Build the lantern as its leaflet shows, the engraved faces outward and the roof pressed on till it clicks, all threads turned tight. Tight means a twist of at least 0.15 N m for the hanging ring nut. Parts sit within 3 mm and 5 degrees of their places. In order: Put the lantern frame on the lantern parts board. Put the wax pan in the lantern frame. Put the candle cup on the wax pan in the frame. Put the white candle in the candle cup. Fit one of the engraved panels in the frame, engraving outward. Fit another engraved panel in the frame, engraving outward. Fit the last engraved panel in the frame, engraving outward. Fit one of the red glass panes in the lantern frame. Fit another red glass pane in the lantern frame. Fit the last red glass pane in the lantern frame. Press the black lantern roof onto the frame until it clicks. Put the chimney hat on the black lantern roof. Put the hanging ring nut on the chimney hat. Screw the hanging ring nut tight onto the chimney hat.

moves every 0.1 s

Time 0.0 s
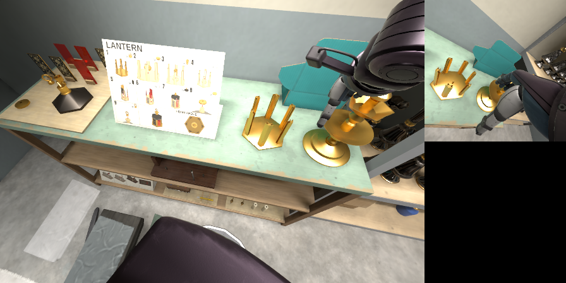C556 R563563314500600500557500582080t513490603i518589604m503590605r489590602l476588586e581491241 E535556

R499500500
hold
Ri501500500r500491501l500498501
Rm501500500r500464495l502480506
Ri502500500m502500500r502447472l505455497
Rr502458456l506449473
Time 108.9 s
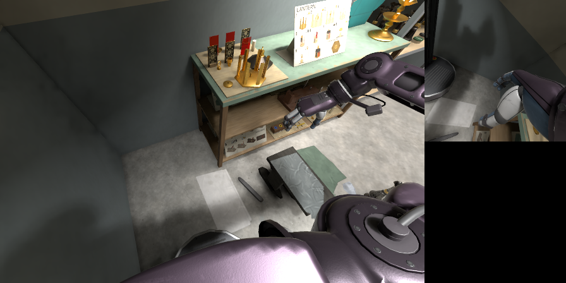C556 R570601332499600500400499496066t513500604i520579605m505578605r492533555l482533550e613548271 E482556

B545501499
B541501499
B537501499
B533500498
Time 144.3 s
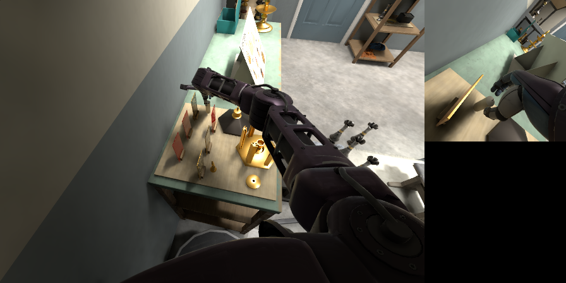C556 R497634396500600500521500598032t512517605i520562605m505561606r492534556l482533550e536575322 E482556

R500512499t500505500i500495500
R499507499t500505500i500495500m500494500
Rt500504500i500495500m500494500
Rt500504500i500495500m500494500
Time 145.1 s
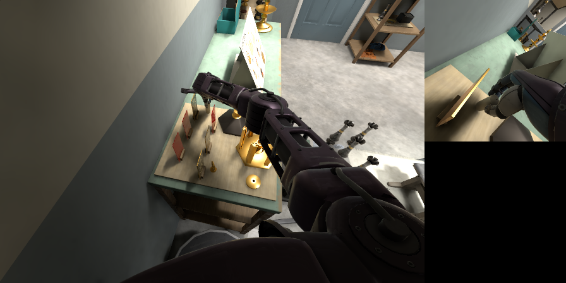C556 R497637396500600500521500598018t512521605i520551606m505553605r492534556l482533550e535576321 E482556

R500497498t501515496m500493498r500500497l501500498
R500491498t501515496i499495498m499493497
R502482497500498500500i499494498m499492497l501500498e513489504
R506473493500494500500r500500498l501500498
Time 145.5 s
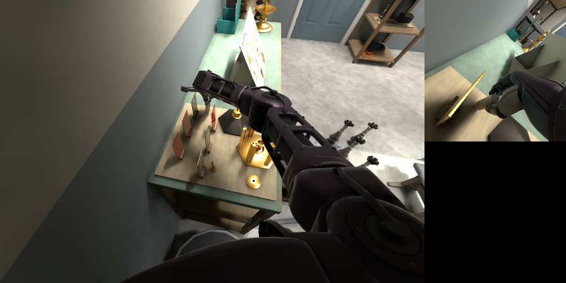C556 R497634395500600500520500598015t513524604i520551605m505552605r492534553l482533548e537575322 E482556

R511466488500489499500t501514496r500500498
R515459484500484499500t501516495i499493498m500491496r500500498l500500498
R518455480500481499500t501518495i499492498m500490496r500500498l500500498
R521454477501480499500t501519494r500500498
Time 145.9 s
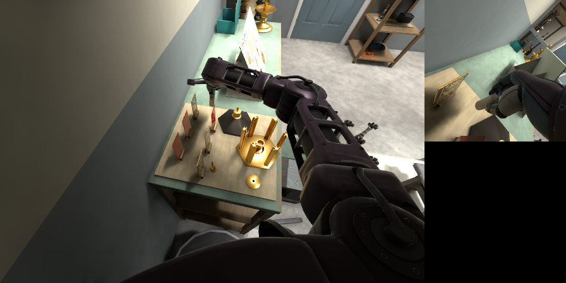C556 R503619390501600501501499600015t513524604i520551605m505552605r492533551l482533546e555568322 E482556

R523456474501479499500r500500498l500500498e552477489
R525460471501478500500t501518494m499489495r500501498l500501498e550478485
R528465467501478500500e551482479
R532476463501478499500e551485473
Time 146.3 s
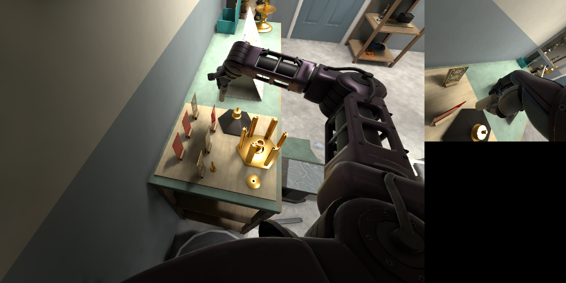C556 R513603379501600504471496596015t513524604i520551605m505552606r492534548l482534543e576560316 E482556

R534485460500479499500
R535493458498479498500r500501499l500501499
R535496458498480498500
R536498458499480499500
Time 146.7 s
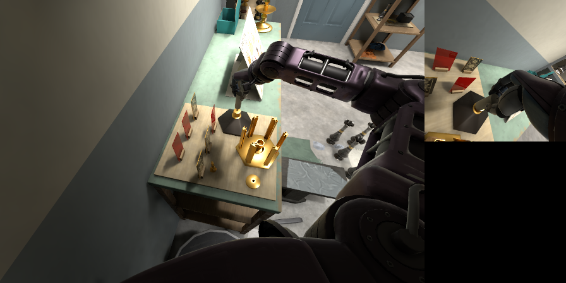C556 R527599363502600504445498584014t513524604i520551605m505552605r492535547l482535543e594555302 E482556

R536499458500480499500
R537503459501479500500r499501500
R535511462500479501500
R528524470499480501500
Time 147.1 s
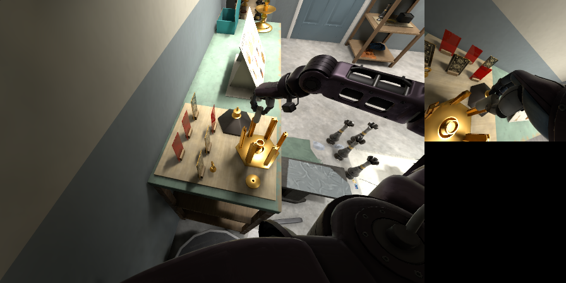C556 R542600347501600506424497565014t513524604i520551605m505552605r491536547l482535542e607551284 E482556

R520535479497482501500
R511538489496486500500
R505533495497491500500
R501524498498495500500
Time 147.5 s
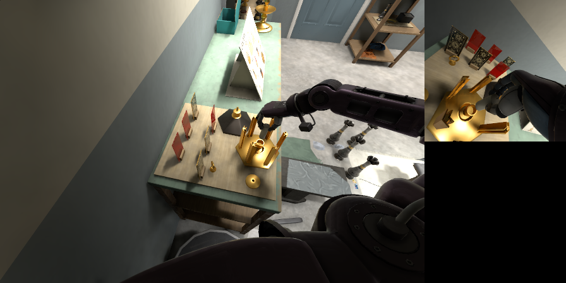C556 R548614341499600502412498548014t513524604i520551605m505552605r491536547l482535542e609552281 E482556

R500516498498497499500
R499507499
hold
hold
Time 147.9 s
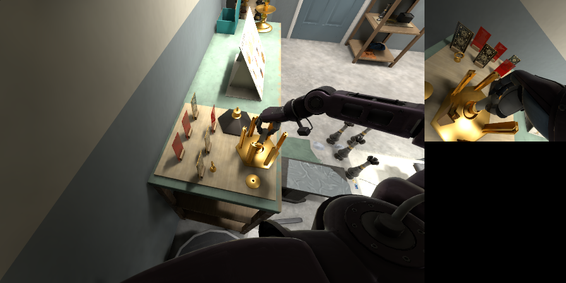C556 R548619340500600500411500546014t513524604i520551605m505552605r491536547l482535542e608553282 E482556

hold
hold
hold
R499500500
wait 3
R498501500
R498503500
R499505500
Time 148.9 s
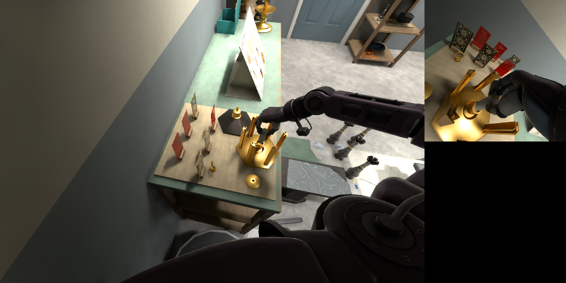C556 R548619341500600500411500546014t513524604i520551605m505552605r491536547l482535542e608553283 E482556

R499505500
R499505500
R499505499
R499505499
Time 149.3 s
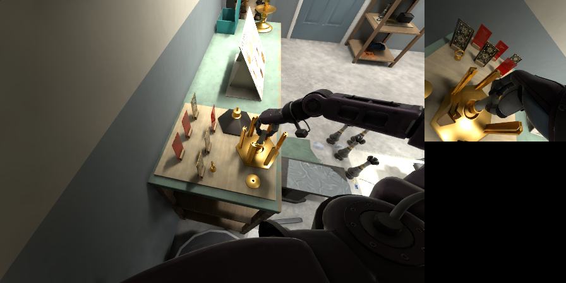C556 R548622341500600500411500546014t513524604i520551605m505552605r491536547l482535542e608554283 E482556

R499505499
R499505500
R499505500t500517494m500488494
R499505499501500500500
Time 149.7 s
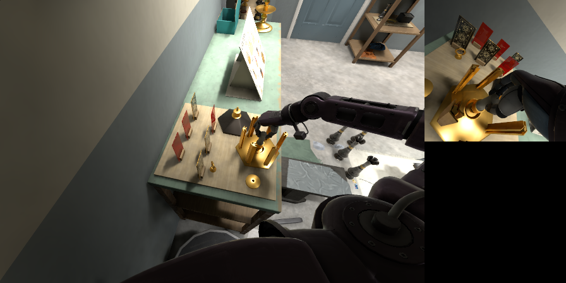C556 R548624341500600500411500546015t513524604i520551605m506552605r491536547l482535542e607555284 E482556

R499505499
R499505499
R499505499
hold
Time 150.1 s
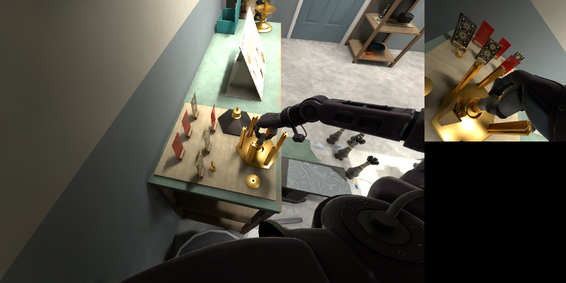C556 R548626341500600501411499546015t512524604i520550605m507552605r491536547l482535542e607555284 E482556

R499501500
R499500500
hold
Rt502518495m498489495
hold
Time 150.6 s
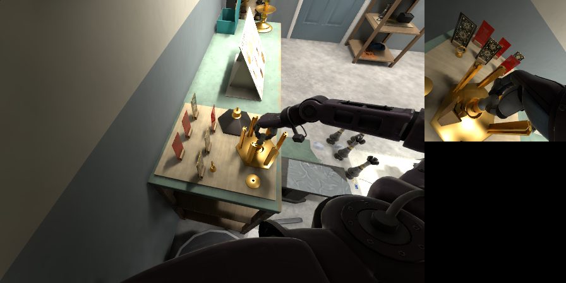C556 R548626341500600501411499546015t512523604i520550605m506551605r491536547l482535542e607555284 E482556

hold
hold
Rt501511497i499496499m500493497
Rt500502500i500499500m500499500
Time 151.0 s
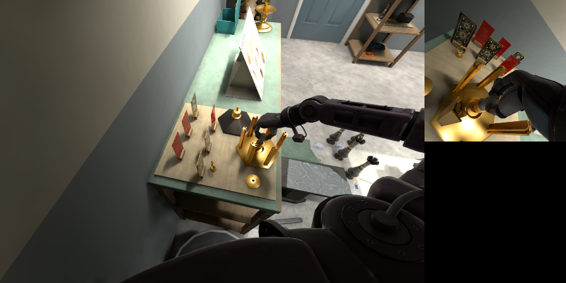C556 R548626341500600501411499546015t513523605i520551605m505551605r491536547l482535542e607555284 E482556

Rt500498500i500502500m500502500
Rt500497500i500504500m500504500
Rt500493500i500510500m500509500r500499501l500500501
Ri500509500m500508500r500499504l501498502
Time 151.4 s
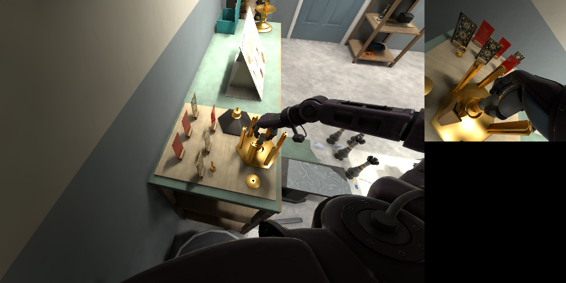C556 R548626341500600501411499546027t513518605i520558606m505558605r491535548l482535543e607555284 E482556

Rt500498500m500505500r500499503l500499503
Ri500502500r500499506l501498504
R498496499l500499504
R498489499
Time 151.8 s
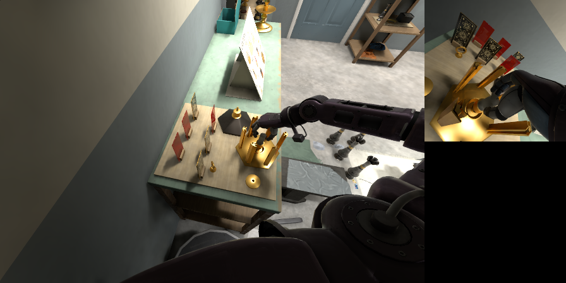C556 R548625341500600501411499546031t513517605i520561605m505561605r491534554l482532548e607555284 E482556

R496482502t500507500i500494500m500495500r500500502l500500503
R488478508502499499500t500506500
R477478516503498498500t500506500i500494500m500495500
R466480523504497497500t500502500i500499500m500499500
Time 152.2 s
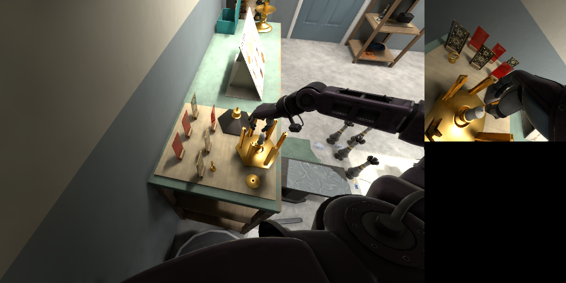C556 R542617345502600504410500544019t513524605i520555606m505556605r491534556l482533550e606555287 E482556

R459484528505496497500t500507498i499496499m500497499r500500499l500500499
R454488530506495497500t500502499i500498499m500499499r501500500l501500500
R453492529506494496500t500508498i500495499m500496499r500500499l500500499
R452494528507493496500t501512496i499494498m500494498r500500497l501500498
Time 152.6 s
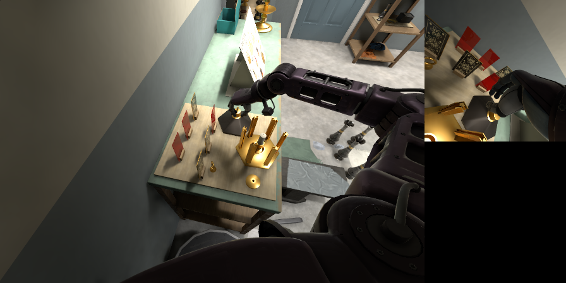C556 R524613358506599512407501537009t513530603i520551604m505553604r492534555l482533549e595560301 E482556

R452497528507492497500t501514495i499493498m500493498e462505534
R453498529506492498500t500493502i500503501m500501501r500500501l500500501
R455498531506492498500t499488504m500504502r500500502
R456499532506493499500i501505502m500504502
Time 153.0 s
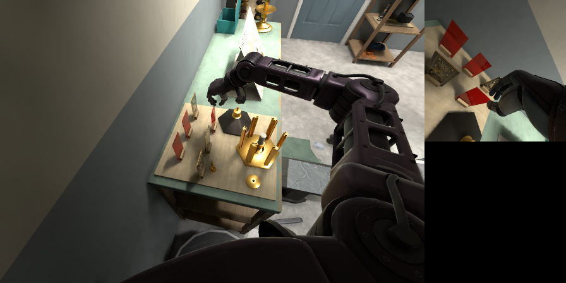C556 R505612370507598520404502527011t513528604i519552605m505552605r492534555l482532550e578562314 E482556

R456500533507493500500r500500501
R458501532507494500500
R461503529507496500500
R465505524506498499500
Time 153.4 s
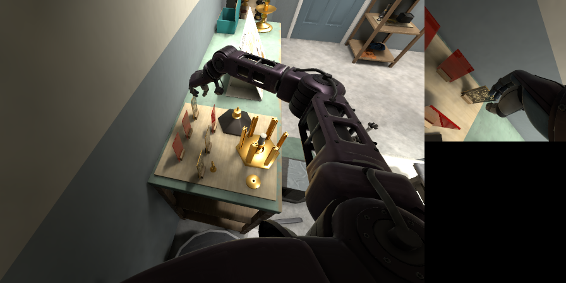C556 R489613383506596528402500520015t513526605i520553606m505553605r492534555l482532550e559564322 E482556

R472506517505500499500
R480505511505501499500
R488504506
R494502502502501499500
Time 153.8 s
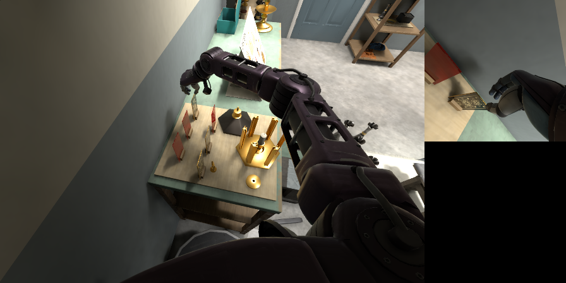C556 R482615388507594533402501521015t513526605i520553606m505553605r492534555l482532550e548566324 E482556

hold
hold
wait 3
R500500498
hold
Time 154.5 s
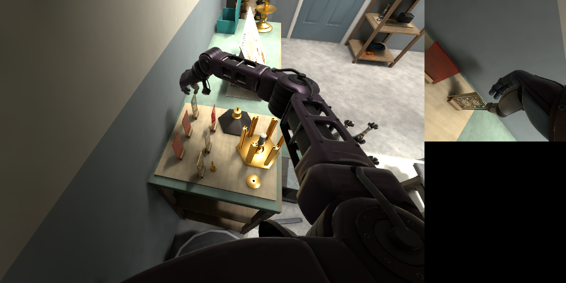C556 R482615388508594533402501521015t513526605i520553606m505553605r492534555l482532550e548566324 E482556

hold
R500499499
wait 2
R501504499500500501500
R501510499
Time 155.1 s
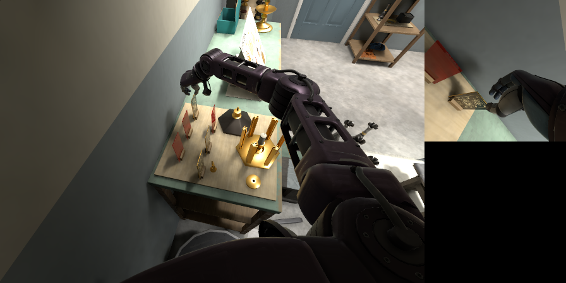C556 R482615388508594533402501521015t513526605i520553606m505553605r492534555l482532550e548566324 E482556

R501515499501500501500
R500516499t500506500i500494500m500495500
R500514499
R500510498t500506500i500494500m500495500
